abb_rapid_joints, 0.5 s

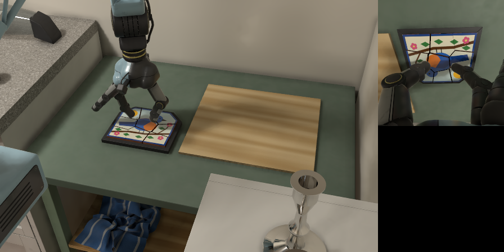R joints 26 46 22 117 -40 26 -62, 622 -82 843, -2 -1 -100, 3 100 -1, 45, tips 0 -35 176, 30 124 157, 0 33 178, -30 124 157. Torso joints 566. Camera -246 -537 1587, 73 27 -63, 32 -95 -3
MoveAbsJ [26.0,45.8,21.8,116.8,-39.6,25.7,-61.7], vmax, fine, tool0;
g_MoveTo 45.3;
Set_thumb [0.0,-35.3,176.0];
Set_index [30.3,124.3,157.3];
Set_middle [0.0,33.3,178.1];
Set_ring [-30.3,124.5,157.0];
Set_torso [565.6];

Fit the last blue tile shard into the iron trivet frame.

MoveAbsJ [20.5,31.5,14.4,130.7,-49.4,10.3,-49.4], vmax, fine, tool0;
g_MoveTo 60.2;
Set_thumb [0.0,-42.1,175.9];
Set_index [30.3,125.3,157.0];
Set_middle [0.0,40.4,178.1];
Set_ring [-30.3,125.4,156.6];
